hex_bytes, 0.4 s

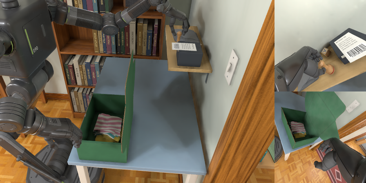R -232 588 463, 0 100 0, 86 0 52, 44, tips 15 17 124, 21 76 125, 4 76 125, -13 77 121, -28 79 110. L 229 474 1097, 17 98 -1, -98 17 7, 30, tips 15 -24 124, 21 -69 125, 4 -70 125, -12 -69 122, -28 -71 109. Base. Camera 1623, 1 62 78, 100 -1 0

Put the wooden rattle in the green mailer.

8008008008008008008B7800800800800800800800800800800800800800800800800800800800800800B8C8027C480180083A80080083F800800819800800819800800800800
